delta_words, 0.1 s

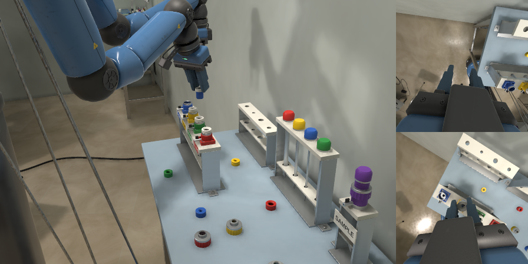R -10 349 1050, 20 94 28, 82 -1 -57, 24. L -11 358 1335, 0 100 -1, 17 0 -98, 40. Base. Camera 584, -2 43 90, 100 4 0

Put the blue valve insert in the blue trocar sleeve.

R left 23 up 12 away 38 ccw 5 close 23 L right 0 B500500500
